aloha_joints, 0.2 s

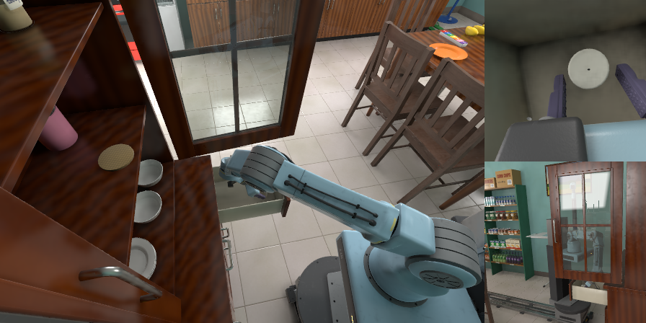R joints 20 78 -24 76 -20 62 118, 442 -363 684, -57 -19 -80, -31 95 0, 60. Torso joints 527. Base. Camera 455 183 1542, 6 -61 -79, -100 -9 -1
[0.343, 1.364, -0.426, 1.331, -0.355, 1.077, 2.053, 0.83, 0.527, 0.000, 0.000, 0.000]

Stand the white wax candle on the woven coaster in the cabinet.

[0.336, 1.397, -0.440, 1.331, -0.358, 1.078, 2.067, 0.83, 0.527, 0.000, 0.000, 0.000]
